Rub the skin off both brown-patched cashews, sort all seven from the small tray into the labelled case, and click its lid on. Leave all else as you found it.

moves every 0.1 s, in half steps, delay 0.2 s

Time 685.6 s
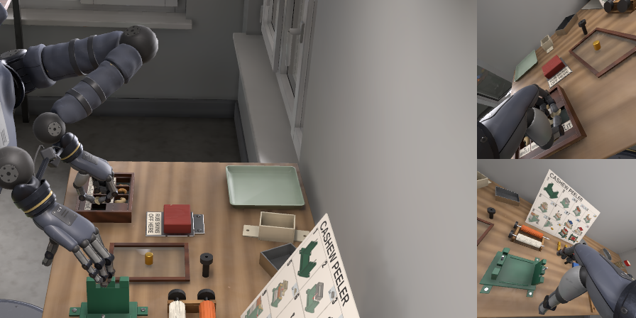C530 R446725529500600500597500477096t515488623i521606624m504606625r487607622l472604602e361725516 L436769646500600500400500493001t518466606i519443608m506456569r490459561l479460555e455689702

hold
hold
hold
hold
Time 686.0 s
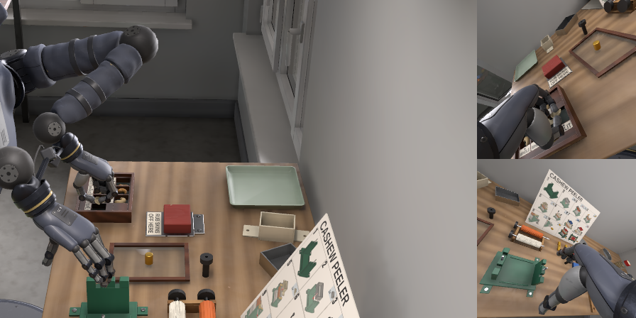C530 R446725529500600500597500477096t515488623i521606624m504606625r487607622l472604602e361725516 L436769646500600500400500493001t518466606i519443608m506456569r490459561l479460555e455689702

hold
hold
hold
hold
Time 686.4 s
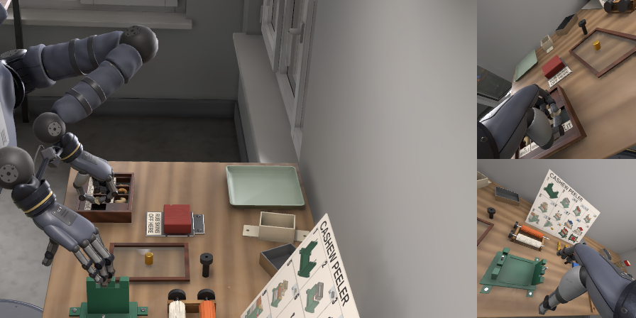C530 R446725529500600500597500477096t515488623i521606624m504606625r487607622l472604602e361725516 L436769646500600500400500493001t518466606i519443608m506456569r490459561l479460555e455689702

hold
hold
hold
hold
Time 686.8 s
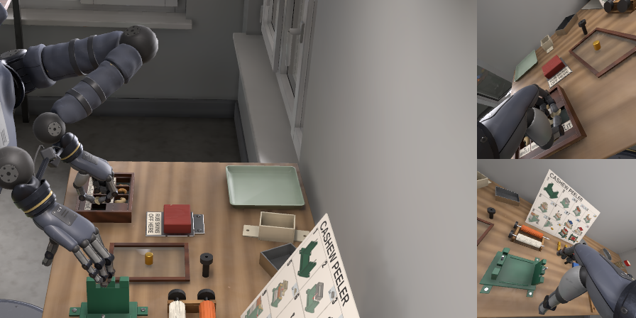C530 R446725529500600500597500477096t515488623i521606624m504606625r487607622l472604602e361725516 L436769646500600500400500493001t518466606i519443608m506456569r490459561l479460555e455689702

hold
hold
hold
hold
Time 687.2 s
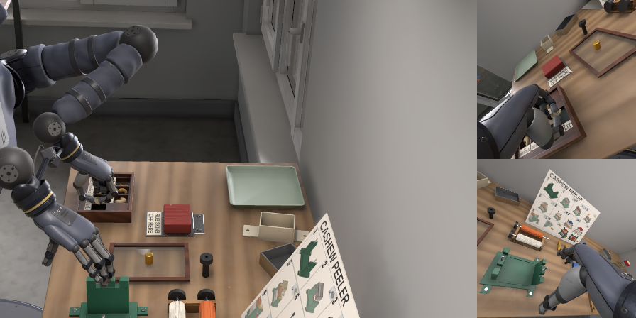C530 R446725529500600500597500477096t515488623i521606624m504606625r487607622l472604602e361725516 L436769646500600500400500493001t518466606i519443608m506456569r490459561l479460555e455689702

hold
hold
hold
hold
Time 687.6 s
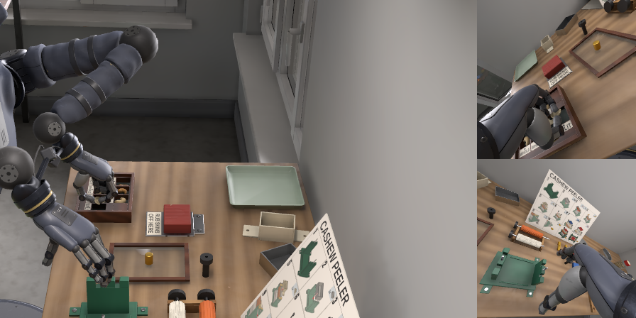C530 R446725529500600500597500477096t515488623i521606624m504606625r487607622l472604602e361725516 L436769646500600500400500493001t518466606i519443608m506456569r490459561l479460555e455689702

hold
hold
hold
hold
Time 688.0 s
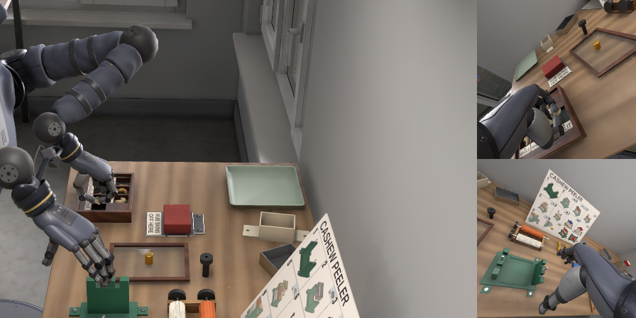C530 R446725529500600500597500477096t515488623i521606624m504606625r487607622l472604602e361725516 L436769646500600500400500493001t518466606i519443608m506456569r490459561l479460555e455689702

hold
hold
hold
hold
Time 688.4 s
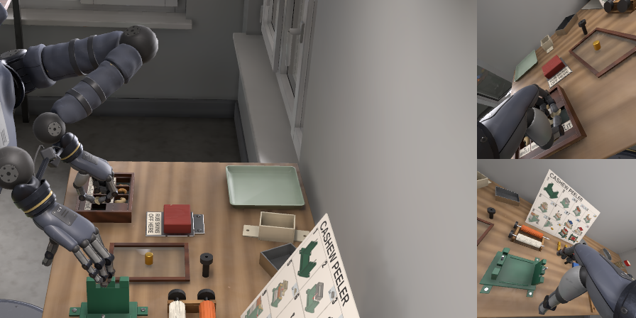C530 R446725529500600500597500477096t515488623i521606624m504606625r487607622l472604602e361725516 L436769646500600500400500493001t518466606i519443608m506456569r490459561l479460555e455689702

hold
hold
hold
hold
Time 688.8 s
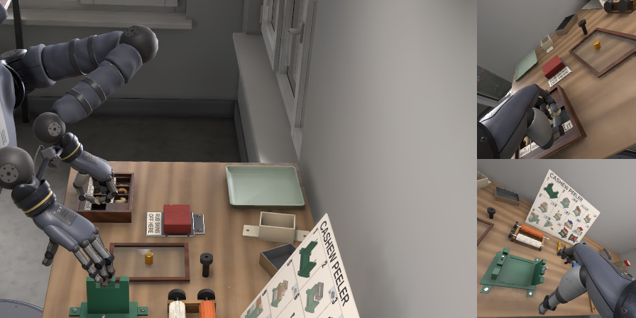C530 R446725529500600500597500477096t515488623i521606624m504606625r487607622l472604602e361725516 L436769646500600500400500493001t518466606i519443608m506456569r490459561l479460555e455689702

hold
hold
hold
hold
